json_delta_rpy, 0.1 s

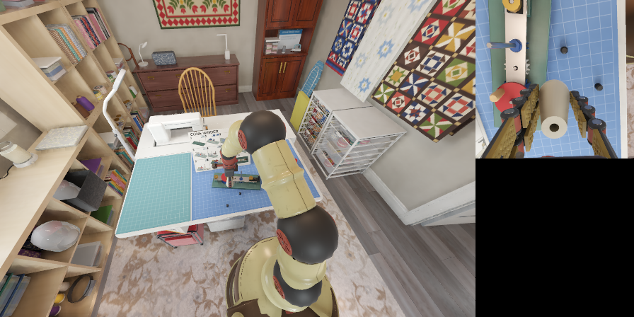R 567 72 134, 0 1 -100, -98 21 0, 44. Camera 52 171 988, 61 -18 -77, -28 -96 0

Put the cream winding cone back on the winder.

{"arm": {"position": {"x": 7.9, "y": -14.3, "z": 13.5}, "rotation": {"roll": 0.1, "pitch": 0.0, "yaw": 1.7}, "grip": 0.27}}
